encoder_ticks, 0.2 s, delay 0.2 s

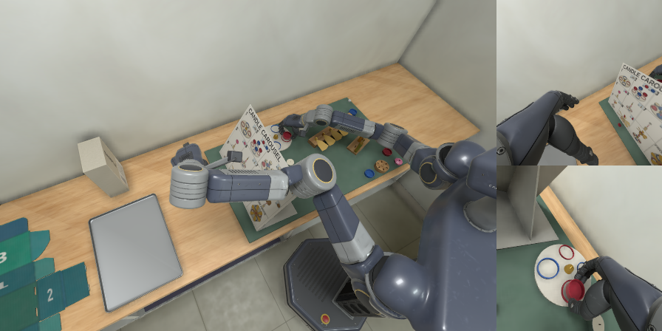R joints 43 60 -73 79 41 -64 25, 623 -221 47, 2 -2 -100, 99 11 2, 36, tips 15 22 124, 24 73 125, 6 73 125, -10 42 56, -22 41 51. L joints -8 111 75 59 -55 -107 -57, 601 290 387, 2 -23 -97, -93 35 -10, 96, tips 15 12 123, 21 -106 124, 4 -106 125, -13 -107 122, -28 -104 102. Torso joints 536. Base. Camera 297 474 981, 32 -40 -86, -74 -67 4
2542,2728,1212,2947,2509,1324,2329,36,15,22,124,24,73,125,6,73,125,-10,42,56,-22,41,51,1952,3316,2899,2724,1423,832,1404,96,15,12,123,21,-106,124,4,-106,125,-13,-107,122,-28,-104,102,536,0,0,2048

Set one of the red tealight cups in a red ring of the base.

2546,2708,1198,2948,2477,1348,2331,21,16,32,122,23,67,124,6,68,123,-10,42,56,-21,40,52,1952,3316,2899,2724,1423,833,1405,96,15,12,123,21,-106,124,4,-106,125,-13,-107,122,-28,-104,102,536,0,0,2048
